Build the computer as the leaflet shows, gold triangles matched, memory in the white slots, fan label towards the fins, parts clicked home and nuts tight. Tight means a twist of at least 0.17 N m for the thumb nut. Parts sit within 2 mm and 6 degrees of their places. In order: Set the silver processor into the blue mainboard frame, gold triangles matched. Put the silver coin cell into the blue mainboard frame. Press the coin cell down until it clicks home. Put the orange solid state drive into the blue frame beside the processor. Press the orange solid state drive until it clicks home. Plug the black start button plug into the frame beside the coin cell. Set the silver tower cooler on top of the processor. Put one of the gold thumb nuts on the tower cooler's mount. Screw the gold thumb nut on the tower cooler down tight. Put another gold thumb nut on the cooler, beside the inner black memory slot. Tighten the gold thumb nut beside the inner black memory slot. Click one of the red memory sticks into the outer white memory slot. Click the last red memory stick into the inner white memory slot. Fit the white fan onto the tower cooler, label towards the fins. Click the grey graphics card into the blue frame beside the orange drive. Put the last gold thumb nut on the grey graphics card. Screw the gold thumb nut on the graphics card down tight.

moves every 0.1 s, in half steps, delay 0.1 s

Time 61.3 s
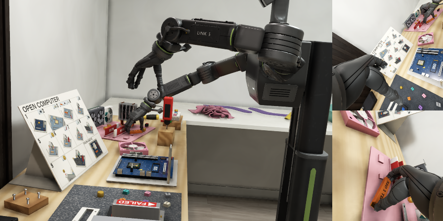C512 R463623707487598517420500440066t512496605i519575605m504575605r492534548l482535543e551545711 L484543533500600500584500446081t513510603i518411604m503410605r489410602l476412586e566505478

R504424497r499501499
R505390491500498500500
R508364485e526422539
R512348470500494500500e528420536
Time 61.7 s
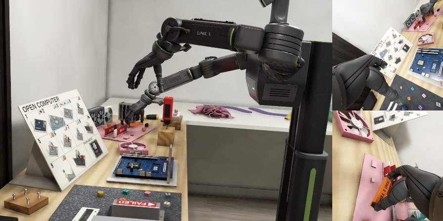C512 R463611707487598517420500440066t512496605i519575605m504575605r491535547l482535543e553539716 L484543533500600500584500446081t513510603i518411604m503410605r489410602l476412586e566505478

R516342455500490500500e527424530
R518348435500484500500e524432523
R524360416500478500500
R530382392500474500500
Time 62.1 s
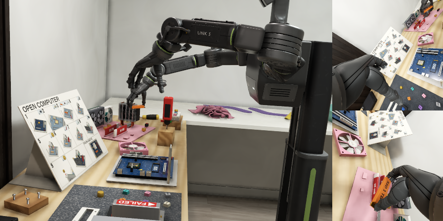C512 R465587700486598516423499436066t512496605i519575605m504575605r491535547l482535543e558526721 L485543533500600500584500446081t513510603i518411604m503410605r489410602l476412586e566504478

R536404373500472498500
R539432357500470498500
R542458346500470498500
R541484340498470500500t503558489m501470492r500501500e460490478
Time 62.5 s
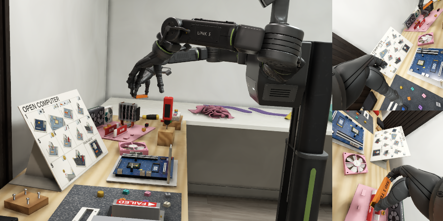C512 R470573680484598514434500425066t512496605i519575605m504575605r491535547l482535543e559521722 L485543533500600500584500446081t513510603i518411604m503410605r489410602l476412586e566505478

R542504338498470500500
R542520338498470500500
R543532340500470498500
R543544344500472498500
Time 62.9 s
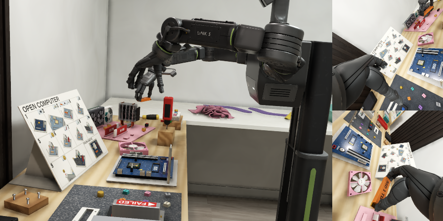C512 R476573655482598512446500416066t511496605i520575605m507575605r491536547l482535543e553520718 L484543533500600500584500446081t513510603i518411604m503410605r489410602l476412586e566504478

R542552346498472500500e430522440
R540560348498472500500e429524432
R540566352498472500500
R541572354498474500500t506558489m498470492
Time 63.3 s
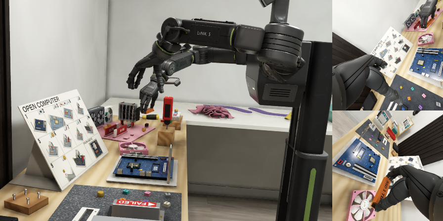C512 R482582631481598509460500408066t511496605i520575605m507576605r491536547l482535543e542523710 L484543533500600500584500446081t513510603i518411604m503410605r489410602l476412586e566505478

R539576357498474500500
R537580359498474500500
R538582361500474500500
R536588365500472500500
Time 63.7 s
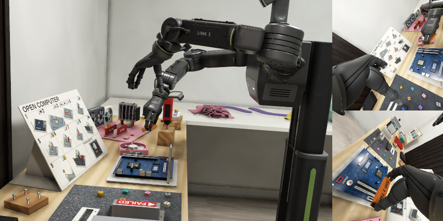C512 R487594608480598506473500404066t512496605i520575605m506575605r491536547l482535543e532530696 L484543533500600500584500446081t513510603i518411604m503410605r489410602l476412586e566505478

R535590369498472500500e464558384
R531586384498472502500
R528578401498476502500
R521566426498482502500
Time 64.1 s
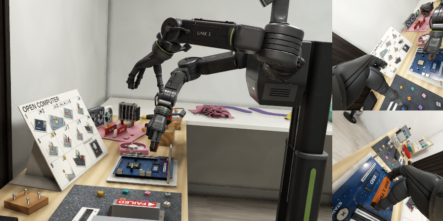C512 R493608587480598503488500401066t512496605i520575605m506575605r491536547l482535543e525539678 L484543533500600500584500446081t513510603i518411604m503410605r489410602l476412586e566504478

R516552447500488500500
R510534470
Rt506557489
hold
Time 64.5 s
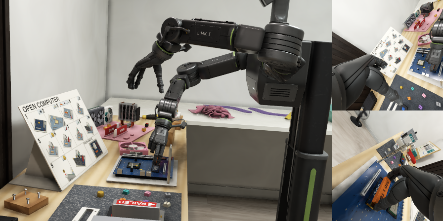C512 R495616579480598501495500400066t512496605i520575605m506575605r491536547l482535543e525545668 L484543533500600500584500446081t513510603i518411604m503410605r489410602l476412586e566504478

R502500500498500502500
hold
hold
hold
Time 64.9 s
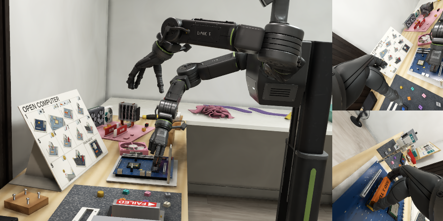C512 R495617578479598501495500400066t515496605i520575605m505575605r491536547l482535543e525546667 L484543533500600500584500446081t513510603i518411604m503410605r489410602l476412586e566504478

Rt502557489
R500502502500496498500
R496506501497494496500
R494508499497492496500
R494510499t501557489
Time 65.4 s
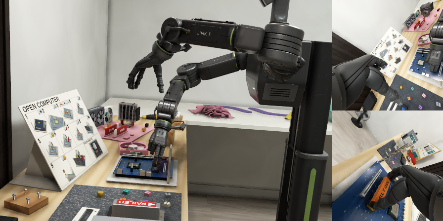C512 R494617578480598500497499400066t515496605i520575605m505575605r491536547l482535543e525545667 L484543533500600500584500446081t513510603i518411604m503410605r489410602l476412586e566504478

R498510498498496498500
R500510500
R502508502
R502508502
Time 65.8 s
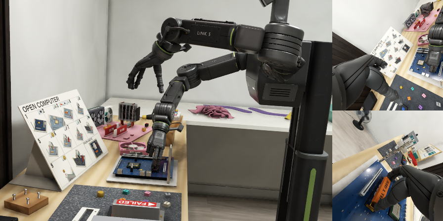C512 R493619578481598498499498400066t513496605i520575605m505575605r491536547l482535543e525546665 L484543533500600500584500446081t513510603i518411604m503410605r489410602l476412586e566504478

R504510501
R502510502
R502510502t502557490
hold
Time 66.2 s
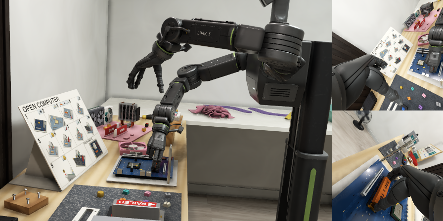C512 R494620578481598498499498400066t512496605i520575605m505575605r491536547l482535543e525547665 L485543533500600500584500446081t513510603i518411604m503410605r489410602l476412586e566504478

hold
hold
R503504504t501536500i499482499m499482497
R503498504t500506501i500497500m500497500
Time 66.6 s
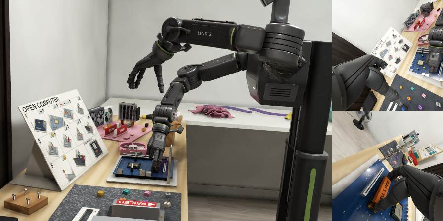C512 R494621577481598499499499400067t512496605i520575605m506575605r491536547l482535543e525547664 L485543533500600500584500446081t513510603i518411604m503410605r489410602l476412586e566504478

R501488504t500499500i500501500m500501500e497490505
R501480504t500499500i500502500m500501500e495484507
R503478504t500499500i500502500m500502500
Rt500499500i500502500m500502500
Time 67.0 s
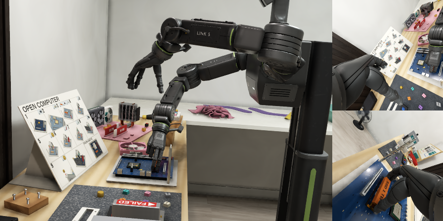C512 R493619578481598498499498400072t512492604i520577605m505577605r491536547l482535543e525546665 L484543533500600500584500446081t513510603i518411604m503410605r489410602l476412586e565504478

Rt501498499i500509500m500510500r500500501l500499502
Ri500509500m500512500r500499503l500499503
Ri500509499r500497504l500498505
Rt501498500r500499505
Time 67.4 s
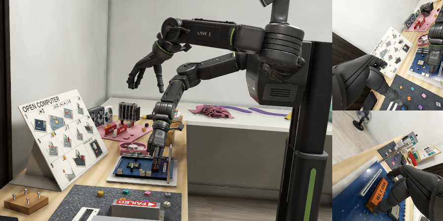C512 R494618578481598498499498400080t512491603i520586605m505587606r492535549l482534545e524545666 L485543533500600500584500446081t513510603i518411604m503410605r489410602l476412586e566504478

Rl500500503
Rt500499500r500500503l501500501
Rr500500502l501500501
R503498504r500500502l501500501
Rl500500501
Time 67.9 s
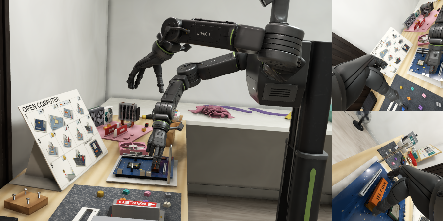C512 R494618578481598498499498400080t513489603i520589604m505589605r492534554l482533549e524545666 L484543533500600500584500446081t513510603i518411604m503410605r489410602l476412586e566504478

Rr500500501l500500501
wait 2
R503500504t500505501i500495501m500495500
R503500506t500511501i500489501m500489500
Rt500511501i500488501m500488500
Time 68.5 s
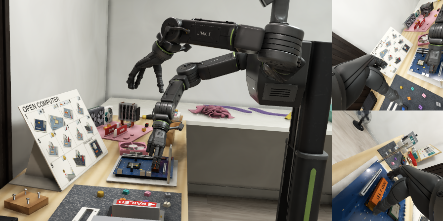C512 R494618578481598498499498400080t513492604i520586605m505587605r492534555l482533550e524545666 L484543533500600500584500446081t513510603i518411604m503410605r489410602l476412586e566504478

R503498506t500513500i500489500m500488500
Rt500512500i500490500m500488500
Rt500503500i500500499m500499500
Rt500509500i500496500m500496500r500500499l500500499
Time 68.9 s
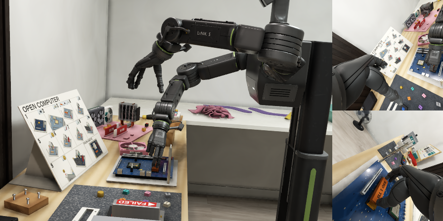C512 R494618579481598498499498400052t513507604i520571606m505572606r492534555l482533550e524545666 L484543533500600500584500446081t513510603i518411604m503410605r489410602l476412586e566504478

Rt500503500i500497500m500496500r500500501l500500501
Rt500504500i500497500m500497499r500500501l501500500
Rt500509499i500495500m500494499r500500499l501500499
R504500501t500501500i500499500m500499500r500500499l501500500
